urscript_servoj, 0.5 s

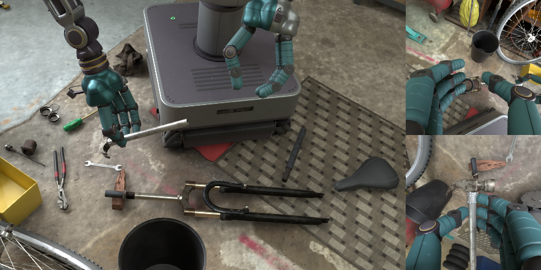R joints 85 89 28 95 24 -11 83, 435 -413 297, 40 24 -89, -89 33 -31, 16, tips 0 -26 231, 37 18 234, 0 18 234, -37 18 234. L joints -26 79 -17 130 -5 -63 98, 555 -62 591, 58 -34 -74, -35 -92 16, 42, tips 0 37 232, 37 -33 234, 0 -33 234, -37 -33 234. Torso joints 22. Camera 1372 -420 1402, -62 18 -76, 20 98 7
servoj([1.4866, 1.5469, 0.4803, 1.6598, 0.4115, -0.1942, 1.4458]) # right
rq_move(234) # right
set_thumb([0.000, -0.026, 0.231]) # right
set_index([0.037, 0.018, 0.234]) # right
set_middle([0.000, 0.018, 0.234]) # right
set_ring([-0.037, 0.018, 0.234]) # right
servoj([-0.4507, 1.3806, -0.2980, 2.2649, -0.0953, -1.0981, 1.7080]) # left
rq_move(202) # left
set_thumb([0.000, 0.037, 0.232]) # left
set_index([0.037, -0.033, 0.234]) # left
set_middle([0.000, -0.033, 0.234]) # left
set_ring([-0.037, -0.033, 0.234]) # left
set_torso([0.022])

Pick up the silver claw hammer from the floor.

servoj([1.6302, 1.5720, 0.5639, 1.7215, 0.4188, -0.0071, 1.4557]) # right
rq_move(253) # right
set_thumb([0.000, -0.011, 0.225]) # right
set_index([0.037, 0.008, 0.231]) # right
set_middle([0.000, 0.008, 0.230]) # right
set_ring([-0.037, 0.009, 0.231]) # right
servoj([-0.4150, 1.4999, -0.3228, 2.3219, -0.1769, -1.4766, 1.6526]) # left
set_thumb([0.000, 0.036, 0.231]) # left
set_index([0.037, -0.034, 0.234]) # left
set_middle([0.000, -0.034, 0.234]) # left
set_ring([-0.037, -0.034, 0.234]) # left
